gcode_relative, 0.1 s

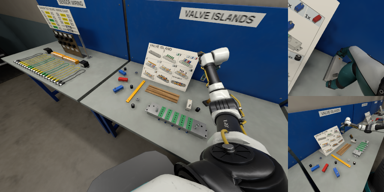R 463 -711 137, 0 0 -100, 47 -88 0, 78, tips 15 1 125, 23 95 126, 6 94 125, -10 41 57, -22 41 52. Base. Head -23 46. Camera 88 -38 571, 61 -27 -74, -39 -92 1

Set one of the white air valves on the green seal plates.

G91 G1 X-0.1 Y-0.5 Z0.4 A0.0 B0.0 C0.0 S63.2
M100 (ring) -0.6 1.2 -1.0
M100 (little) -0.4 0.9 -0.6
